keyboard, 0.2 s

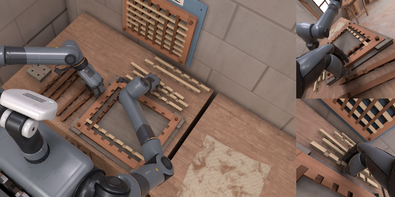R 95 1370 816, 4 100 5, 58 -6 82, 18, tips 17 30 124, 25 65 125, 6 64 124, -13 41 66. L -151 1323 763, 5 100 -2, -81 5 58, 18, tips 16 -29 124, 25 -64 125, 6 -64 124, -13 -41 64. Base. Camera 2264, 6 87 49, 100 -7 0

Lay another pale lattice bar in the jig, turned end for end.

L> a42 w22 x1 ring 0 1 1
